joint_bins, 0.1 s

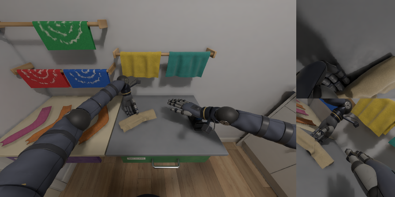R joints 78 72 -91 123 60 -25 23, 506 -182 883, 28 25 -93, 69 62 37, 30, tips 55 104 75, 26 144 97, 4 154 102, -17 145 98, -40 123 86. L joints 72 13 -60 46 80 -105 65, 578 76 835, -71 -48 -52, -43 -29 86, 44, tips 15 -13 124, 21 -76 126, 3 -68 124, -13 -74 122, -29 -83 111. Torso joints 596. Base. Head 0 39. Camera 132 -1 1319, 78 0 -63, 0 -100 0

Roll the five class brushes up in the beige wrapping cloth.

128 128 128 129 128 128 128 80 128 128 128 128 128 128 128 128 128 128 128 128 128 128 128 128 130 128 133 127 128 132 166 128 128 128 128 127 128 128 126 128 129 126 128 128 127 127 128 128 128 128 128 128
